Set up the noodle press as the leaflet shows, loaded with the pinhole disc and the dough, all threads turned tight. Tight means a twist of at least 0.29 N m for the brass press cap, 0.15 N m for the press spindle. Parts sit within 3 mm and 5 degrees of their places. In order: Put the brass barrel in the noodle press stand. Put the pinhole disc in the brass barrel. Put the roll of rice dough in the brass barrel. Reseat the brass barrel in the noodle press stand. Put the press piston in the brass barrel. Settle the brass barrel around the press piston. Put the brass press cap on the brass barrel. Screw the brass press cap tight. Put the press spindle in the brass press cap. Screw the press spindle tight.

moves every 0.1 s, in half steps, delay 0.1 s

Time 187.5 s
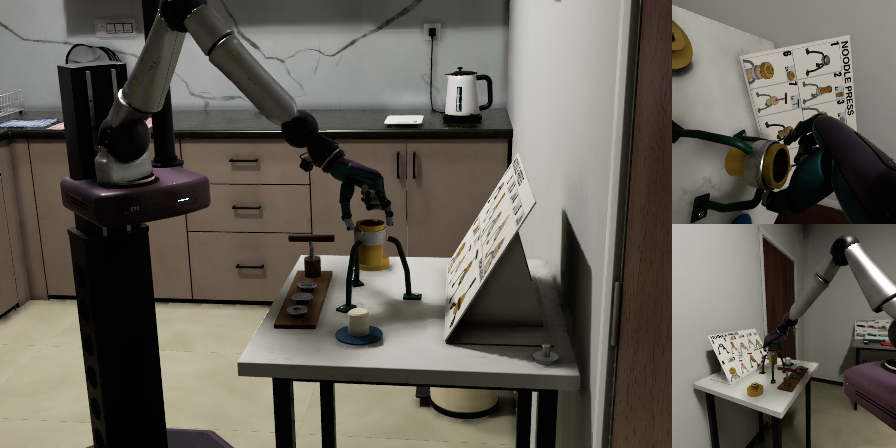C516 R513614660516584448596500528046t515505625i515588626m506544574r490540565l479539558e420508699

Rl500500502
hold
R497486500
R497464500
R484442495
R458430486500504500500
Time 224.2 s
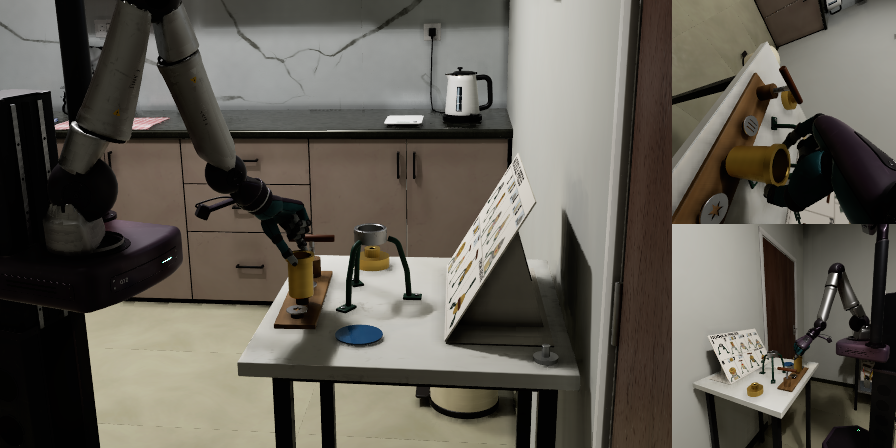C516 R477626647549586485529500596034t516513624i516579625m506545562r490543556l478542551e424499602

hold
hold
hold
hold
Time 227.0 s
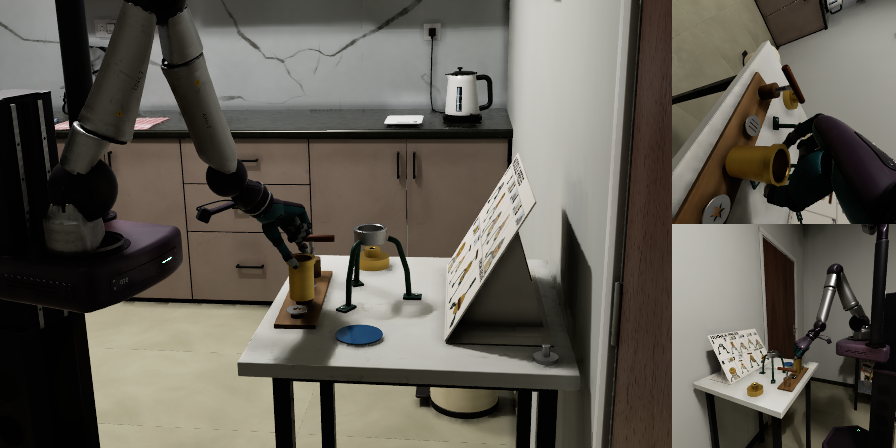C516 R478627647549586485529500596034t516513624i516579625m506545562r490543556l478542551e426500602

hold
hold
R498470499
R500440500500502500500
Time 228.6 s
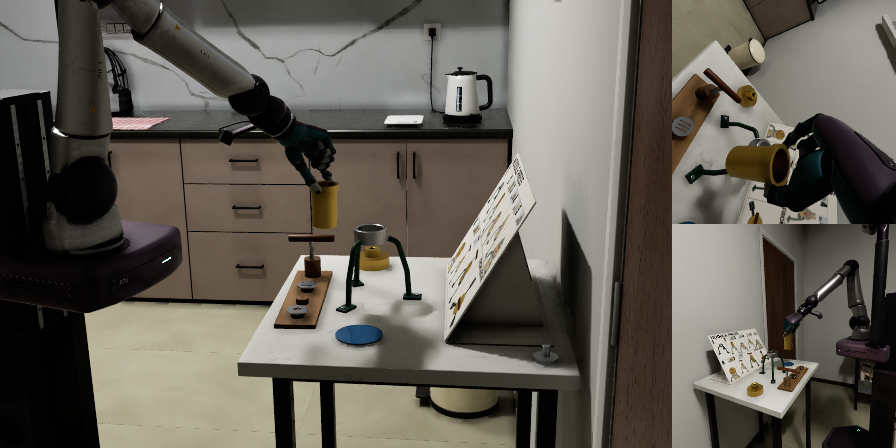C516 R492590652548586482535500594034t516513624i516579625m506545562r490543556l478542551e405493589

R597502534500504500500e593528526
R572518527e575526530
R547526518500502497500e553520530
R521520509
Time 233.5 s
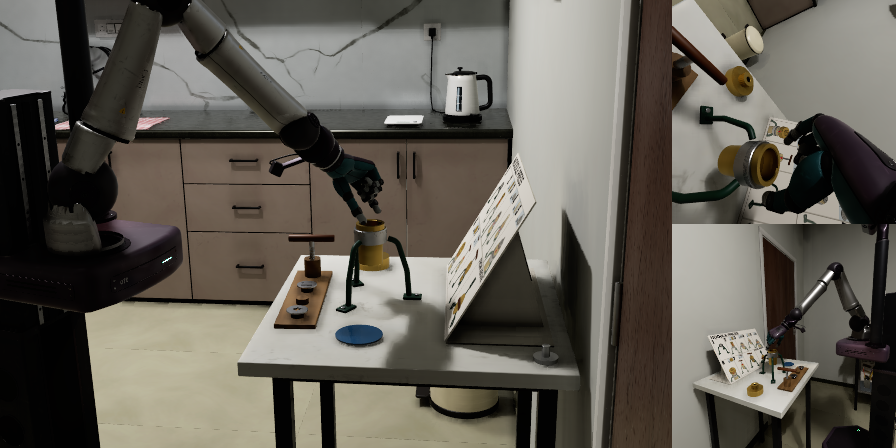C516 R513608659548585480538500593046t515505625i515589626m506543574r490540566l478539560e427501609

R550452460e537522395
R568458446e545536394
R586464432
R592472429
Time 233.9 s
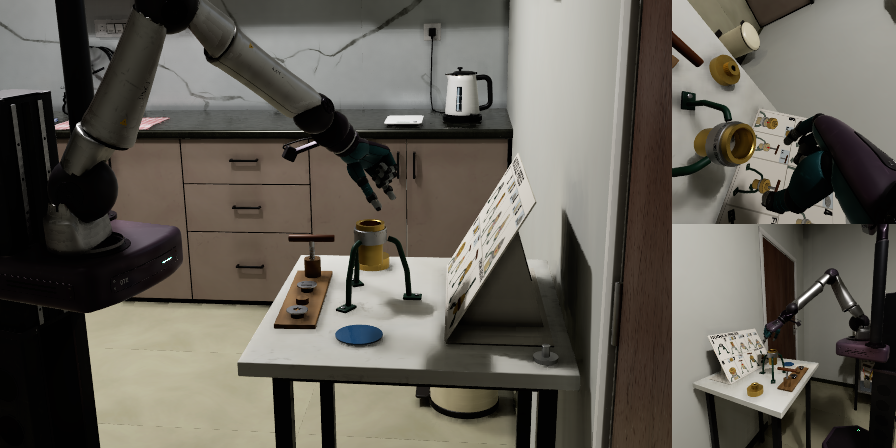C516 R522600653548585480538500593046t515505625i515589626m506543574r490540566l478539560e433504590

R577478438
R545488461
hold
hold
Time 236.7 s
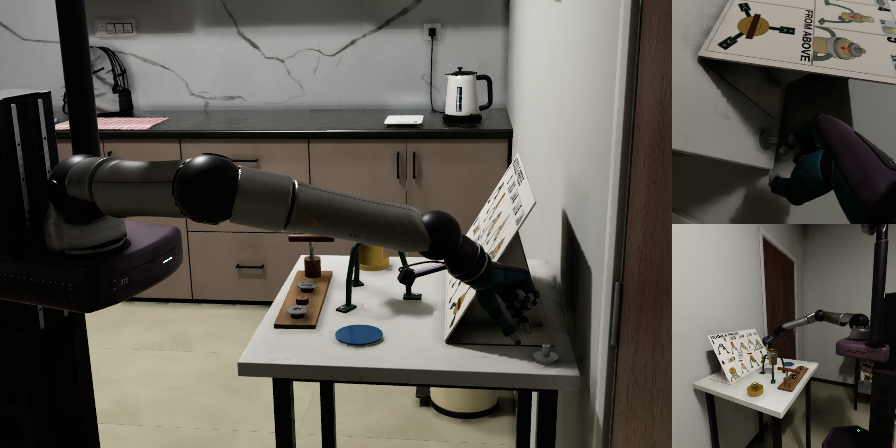C516 R573638570546585473551500586015t515526624i515568625m506543574r490540566l479539559e452566540

R560522563
R534510548
hold
R503498510500502497500
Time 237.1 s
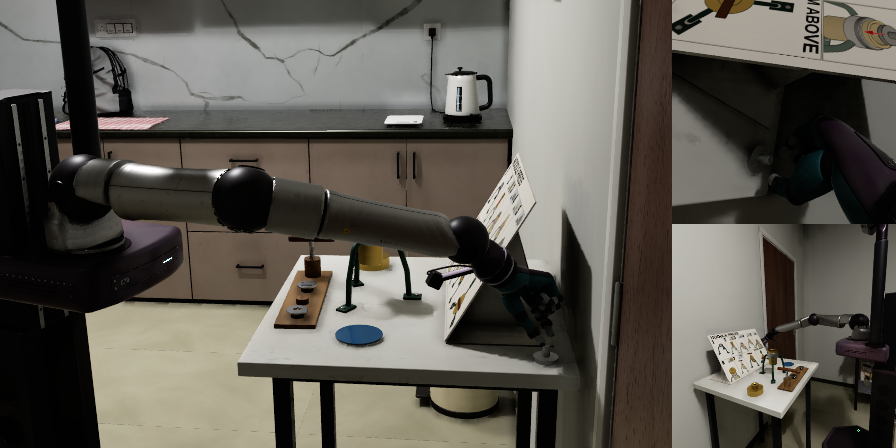C516 R583642579545584472553500585015t515526624i515568625m506543574r490540566l479539559e463574553

hold
hold
hold
R498510499
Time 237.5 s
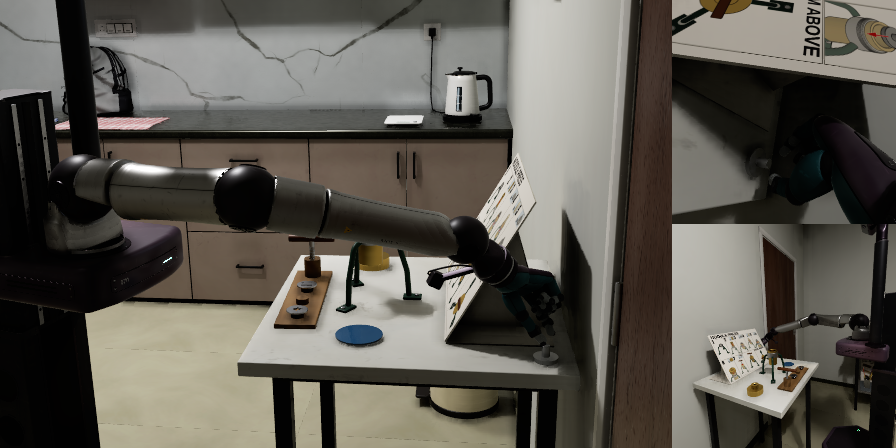C516 R584642579546584471553500585015t515526624i515568625m506543574r490540566l479539559e464574554

R498522499
R500528500
R499526502
R497516500
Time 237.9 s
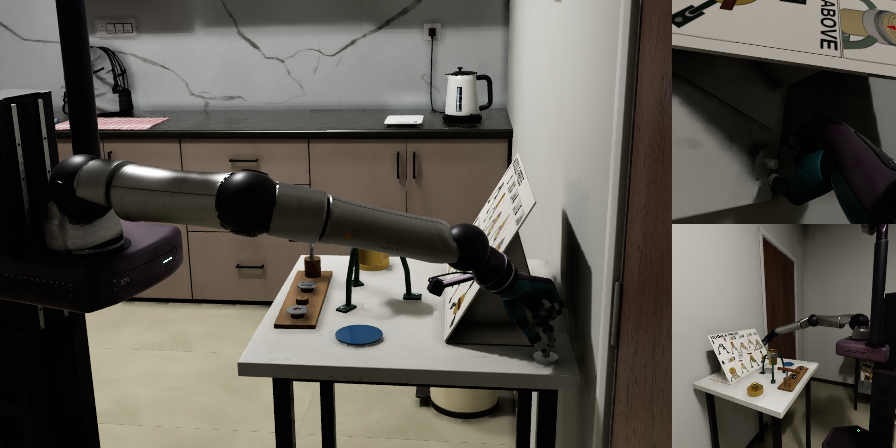C516 R584646579546584471553500585015t515526624i515568625m506543574r490540566l479539559e464576555

hold
hold
hold
R497498500
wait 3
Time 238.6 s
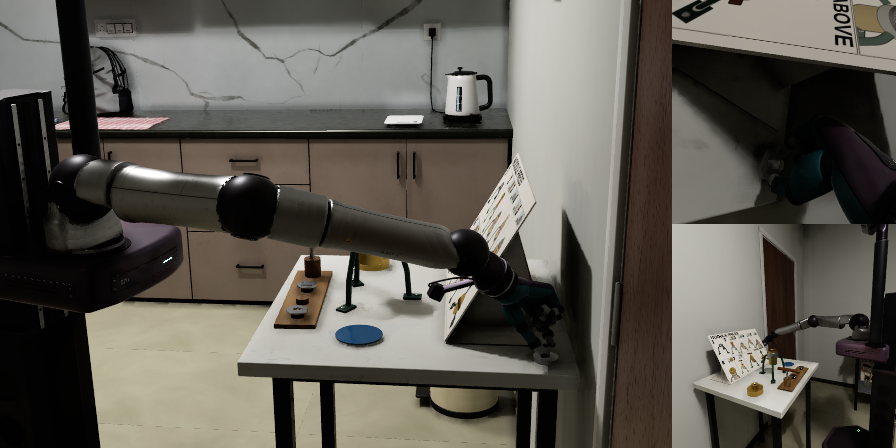C516 R584647580546584471553500585015t515526624i515568625m506543574r490540566l479539559e464577555

R497496500
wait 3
R496498499t500505500i500495500
R496500499i500494500
Rt500505499i500495499m500500499r500500499
Rt500503500i500496500m500501500r500500501
Rt500503500i500496500r500500501
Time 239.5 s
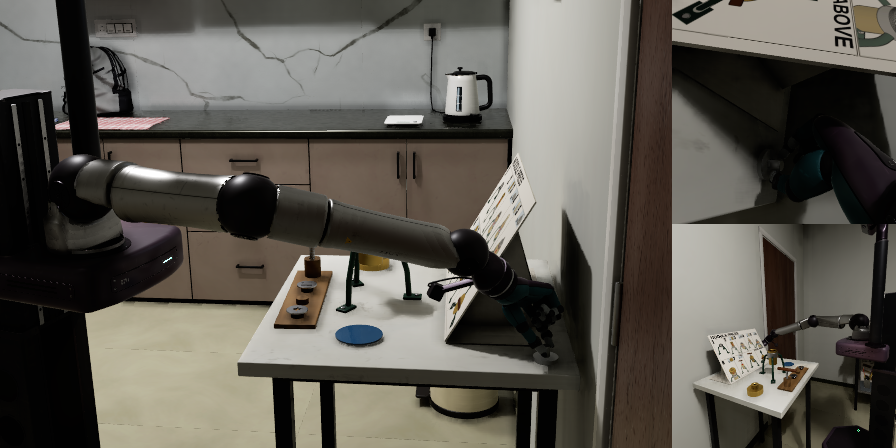C516 R584648580546584471553500585008t515530624i515563625m506543574r490540566l479539559e464577555

Rm500500501
Rt500503500i501496500
Rt500501500i500498500r500500499
R497494500t500505498i501495498m500500498r500500498l500501499
R495490496t501510497i502491496m500500497r500500497l500500497
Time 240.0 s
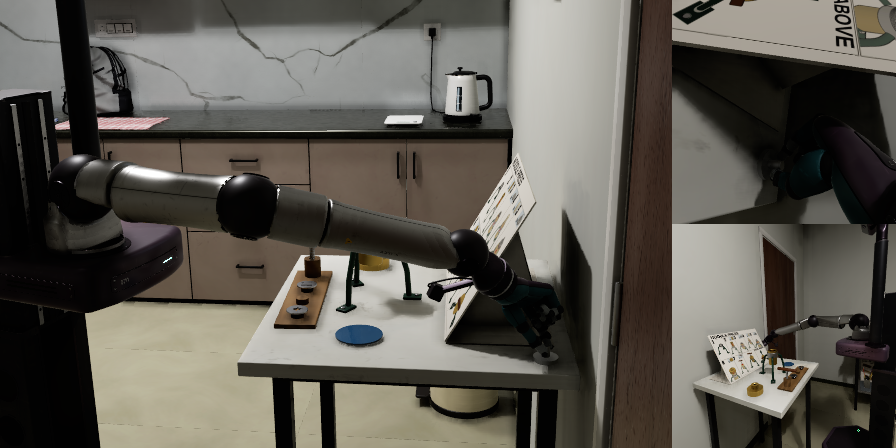C516 R584648580546584471553500585004t515533624i516559626m506544575r490540566l479539559e464577555

R489480482i502491497m500500497r500500497l501500497
R475468463t501510497i501491497m500500497r500500497l501500497
R443456457500498500500m500500497r500500497
R408448463i501490497m500500497r500500497l500500498e432428418
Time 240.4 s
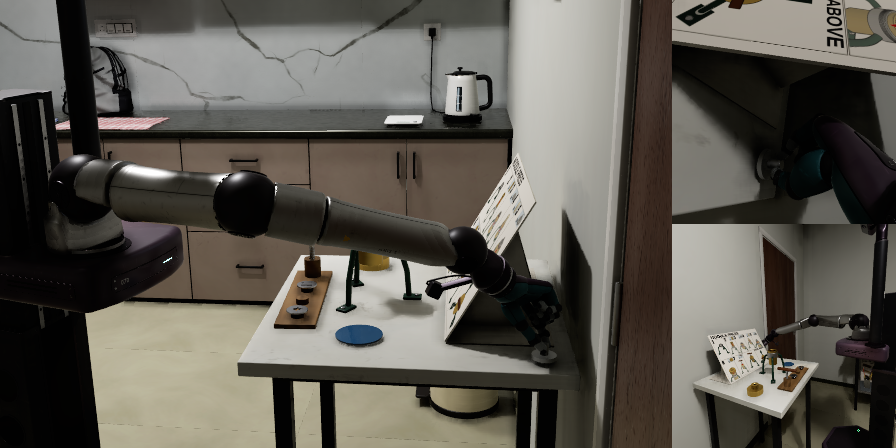C516 R583645577546584471553500585002t516534624i517558625m506544571r490540563l479539556e463575552

R380444482500498500500m500500497r500500497l500500498
R369444501500496500500
R366446514m500500497r500501497l500501498
R366446521502496501500
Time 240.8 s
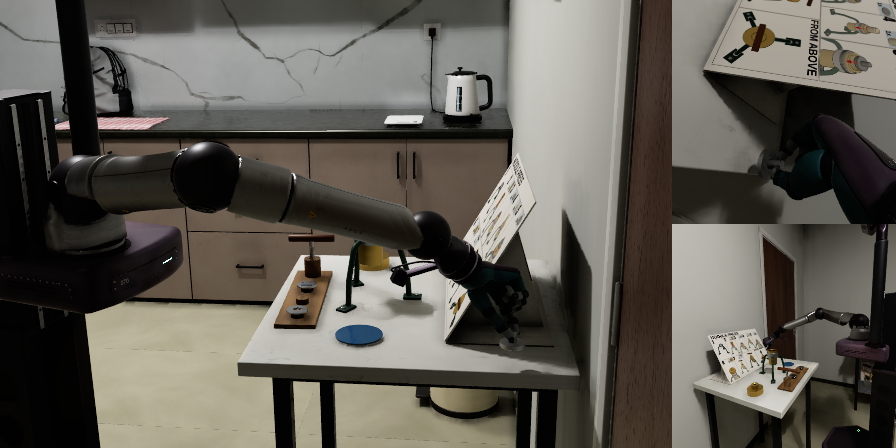C516 R565636573547584471552500585002t516534624i516558625m507544568r490540559l479539553e450559540

R371446538502496501500m500500497
R381444555502494501500m500500497r499501499l500501499
R395444579499494502500
R410446595499494502500
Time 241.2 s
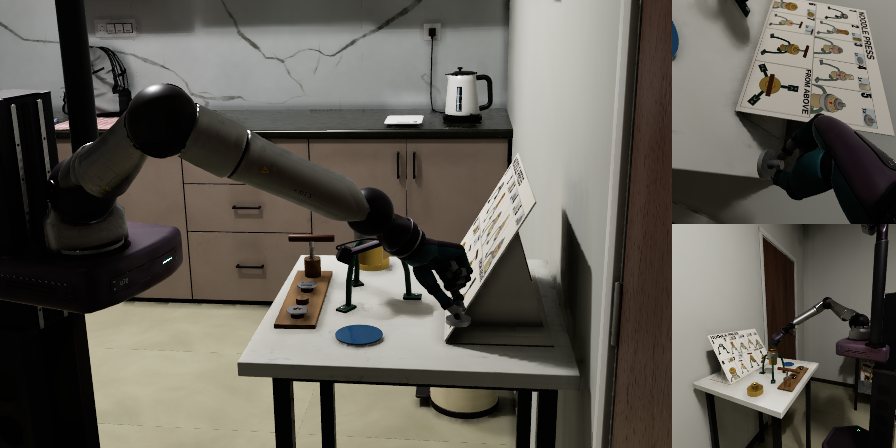C516 R544627579548583473550499587002t516534624i516558625m507544564r490541557l479540552e437539538

R425448612499494502500m500501499r500501499l500501499
R437450620502494501500
R446450625502494501500
R453452628502494501500
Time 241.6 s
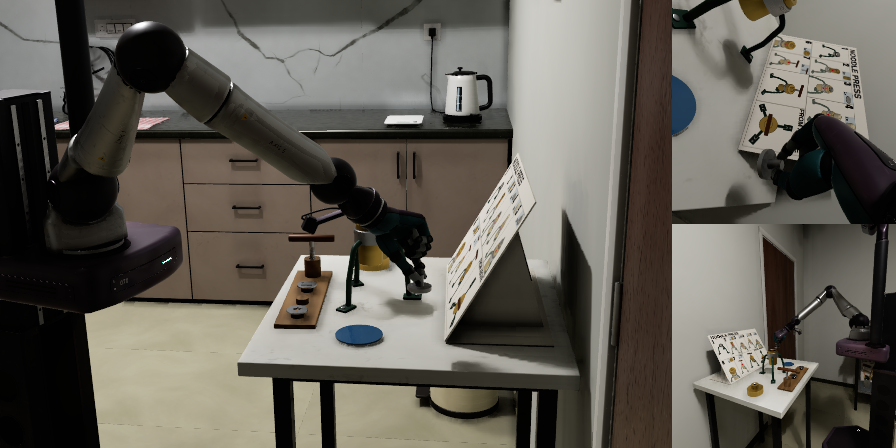C516 R530619597548584474547500588002t516534624i516558625m507545563r490542556l478542551e433519553

R458452629500494500500
R459454630500494500500
R461454631
R461454631500496500500
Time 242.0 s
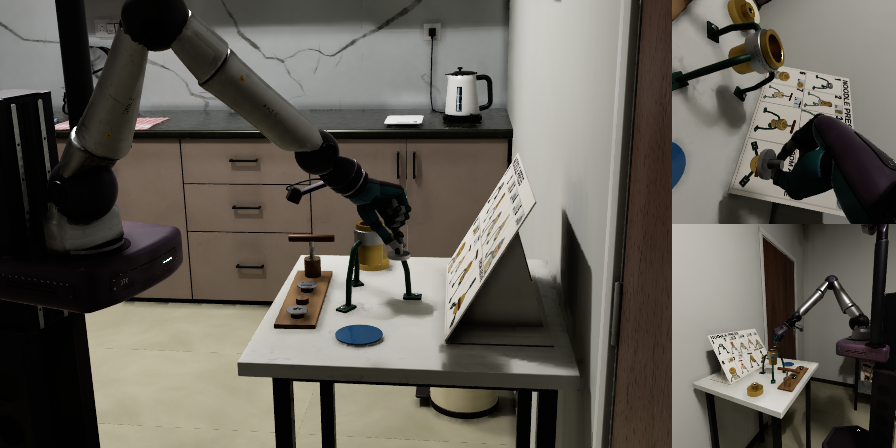C516 R524611619549584476543500590002t516534624i516558625m507545563r490542556l478542551e431507573

R461456631500496500500
R461460628500496500500
R461470624
R465482616
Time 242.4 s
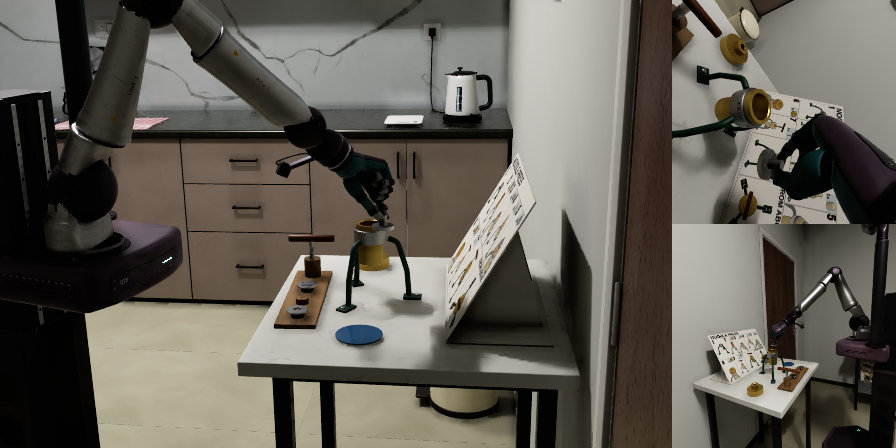C516 R518604642549584477541500591002t516534624i516558625m507545563r490542556l478542551e426500593

R472502589
R481518561
R490520530
hold
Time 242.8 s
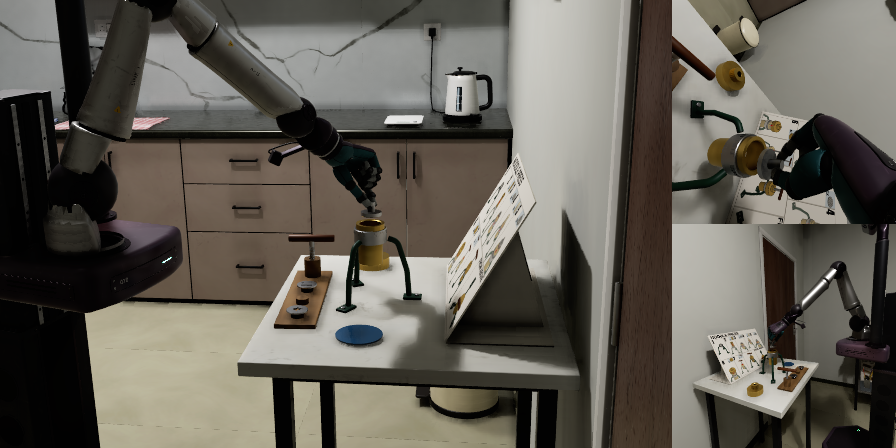C516 R513604658549584477541500591002t516534624i516558625m507545563r490542556l478542551e422499610

hold
hold
hold
hold
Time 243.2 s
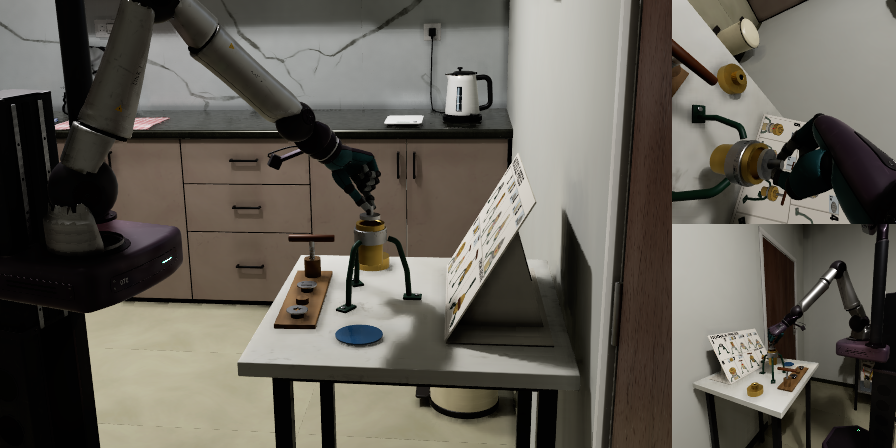C516 R513605660549584478541500591002t516534624i516558625m507545563r490542556l478542551e422499613

hold
R497498498
R497500498
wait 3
R497508500
R497518500
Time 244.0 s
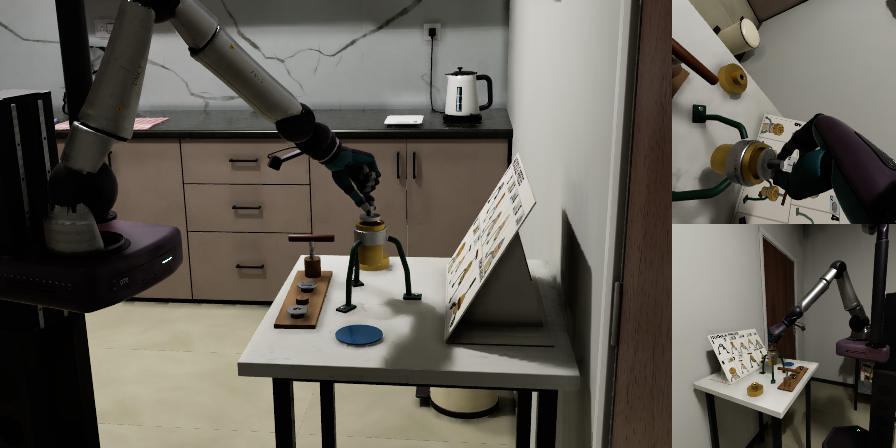C516 R513606660550584478541500591002t516534624i516558625m507545563r490542556l478542551e423500613

R497528500
R498530499
R497530498
R497526498
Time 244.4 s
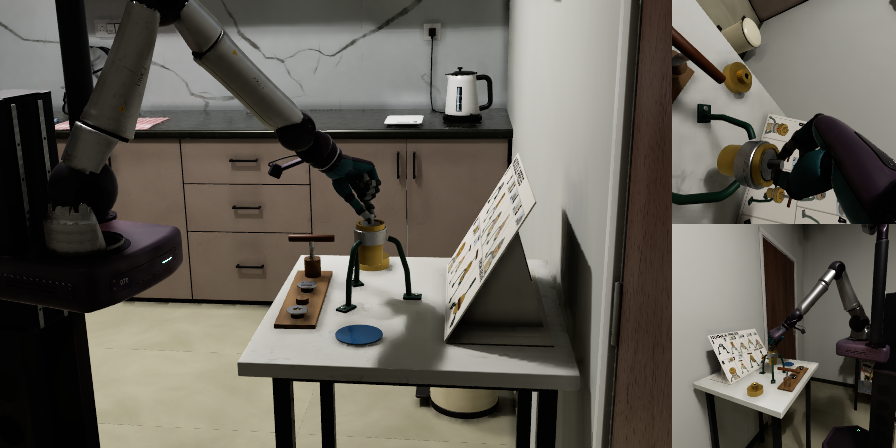C516 R513611660549584478541500591002t516534624i516558625m507545563r490542556l478542551e424501617

R497516498
hold
hold
hold
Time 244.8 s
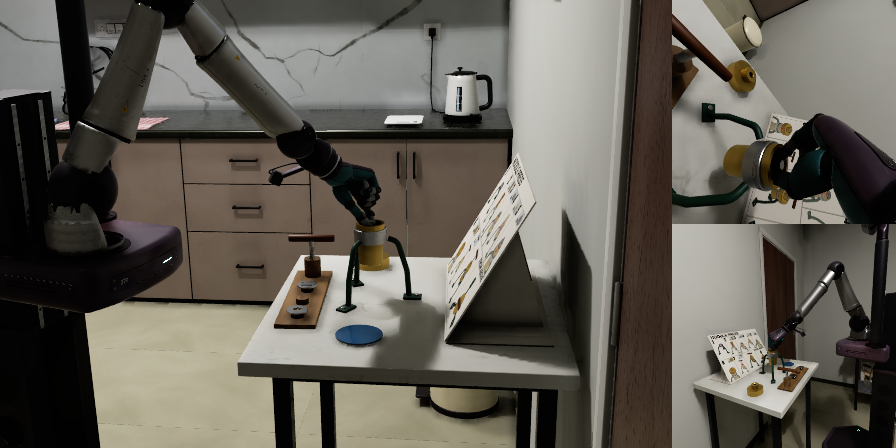C516 R513614660550584478541500591002t516534624i516558625m507545563r490542556l478542551e426502619

R497498500t501505499i501495499
Rt500501500i500499500
Rt500498500i500502500
Rt500496500i500504500
hold
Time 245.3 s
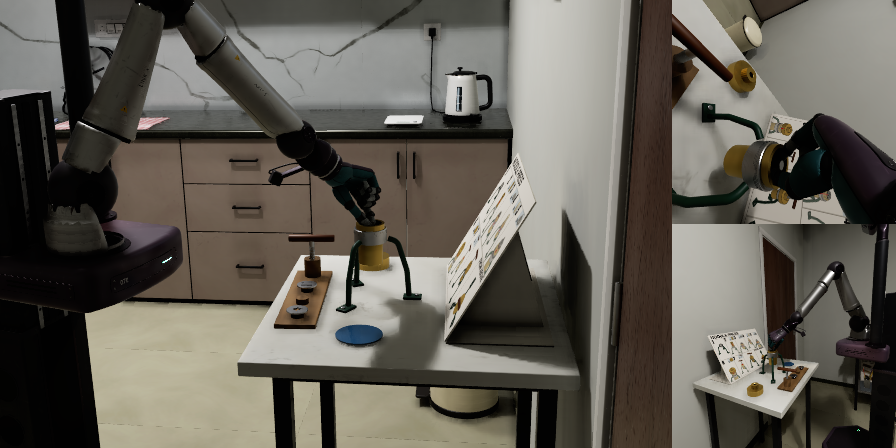C516 R513614660549584478541500591004t516532624i516559626m507545563r490542556l478542551e426502619

Ri499503500
Ri499504500
Rt500497500
Ri499505501
hold
Rt500496500i499505501
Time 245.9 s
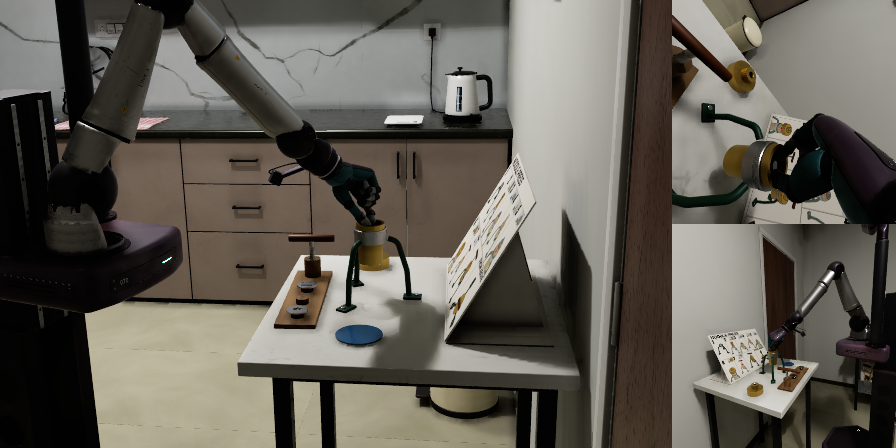C516 R513613660550584478541500591006t516531623i516560624m507545562r490542556l478542551e426502619

Rt500496501i499506501
Rt500495501
hold
R498496499i499507502
R498476499500498500500t500494502
R496454505500496503500i499508502
R499446527501490508500t500493502
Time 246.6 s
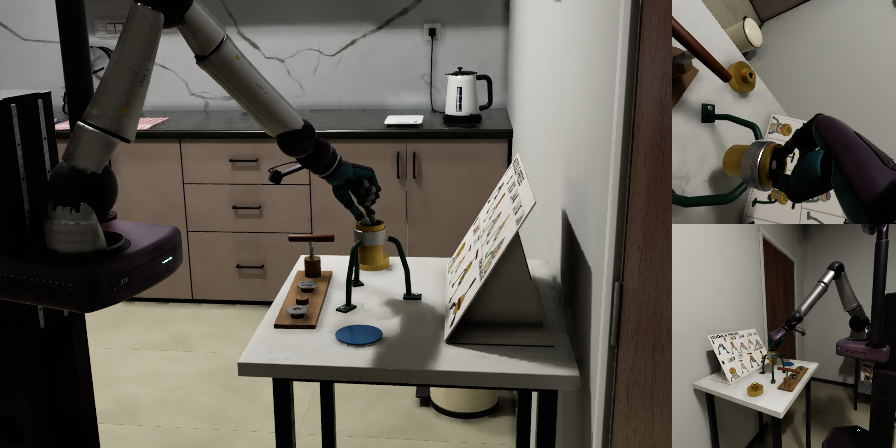C516 R513612660549584478540500592010t516529624i515563626m507545562r490542556l478542551e426502618

R502454554501486516500t500501500i500500499m500500502r500498502l500499501
R506476578501480521500i501497499m500499507r500498506l501498505e577532428
R508498596503474525500i500497499m500499505r500499506l500499504e601556443
R505520602505470529500m500499507r500500504l501498504e616578460
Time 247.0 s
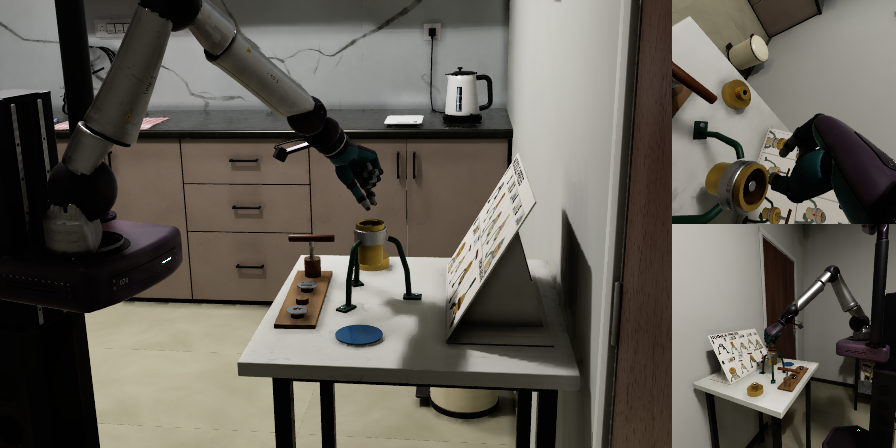C516 R513606670543588482532504595012t516528625i515566625m507544567r490540560l478540554e431503606

R505532602506468532500t499501500m499500505r500500502l501498503e621596473
R506538598506466532500m499500505r500500502l501499503
R506544595506466532500r500500502
R507552590506468532500m500500502r500500502l500500502
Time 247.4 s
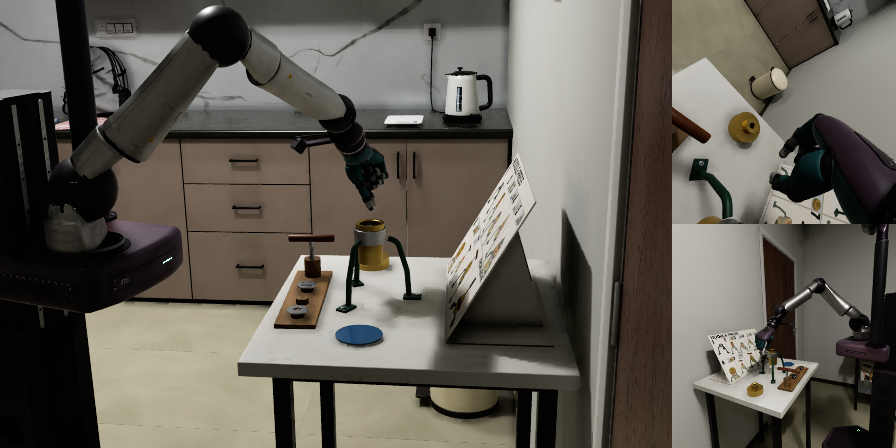C516 R515612688529595491512505599010t515529625i515565625m506543573r490540564l479539558e451517601

R505562589504468531500r500500502
R504574581504468531500l500500501
R503586572504470528500
R502590554503474525500
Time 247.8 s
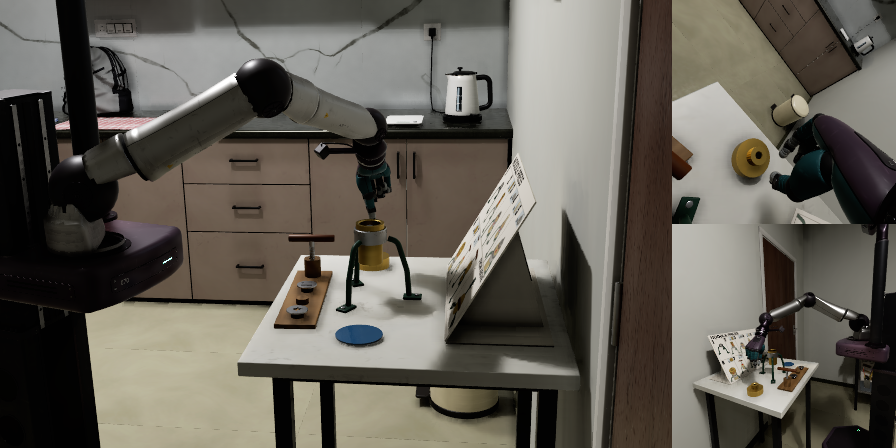C516 R515623703511599498493503600010t515529625i515565625m506543574r490540566l479539559e466539606

R502584534504480518500
R499564514503488512500
R499536504
R497512500
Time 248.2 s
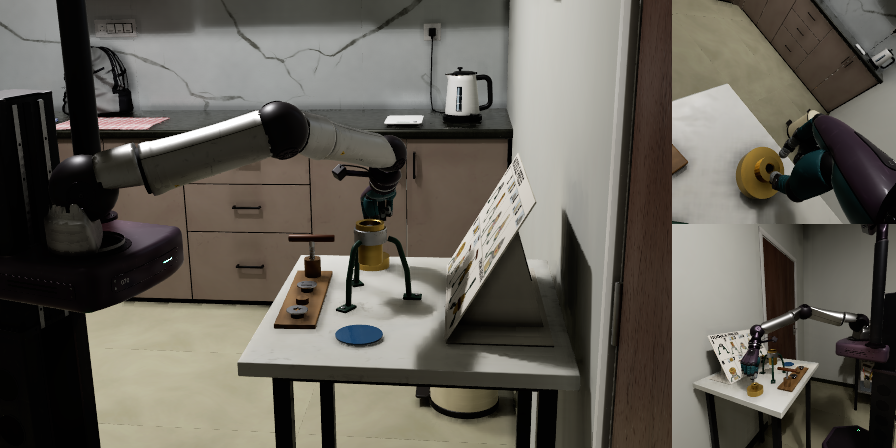C516 R516637709500600500481500598010t515529625i515565625m506543574r490540566l479539559e472559615

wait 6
R498496499
hold
hold
hold
hold
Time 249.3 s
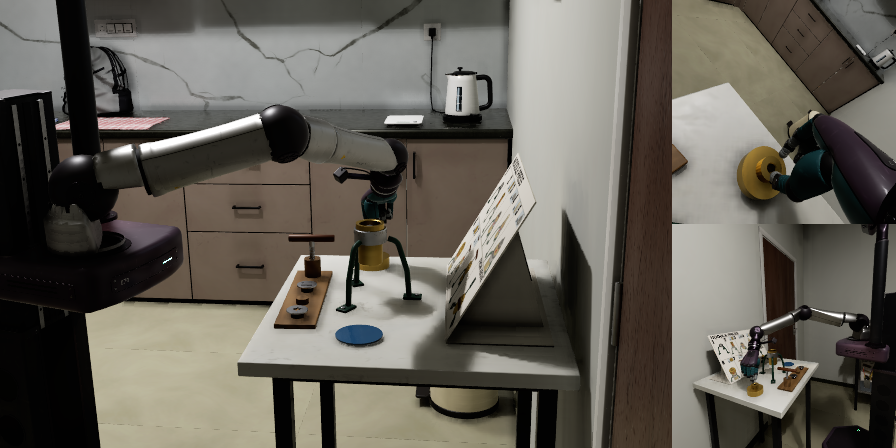C516 R516637709500600500481500598010t515529625i515565625m506543574r490540566l479539559e473560615

Rt500496501i500506502m500500504
Rt500483502i502519503m499505522
Rt500470501i505530501m498528543
Rt501468499i505529498m499552544
Rt500475496i506521496m501549525
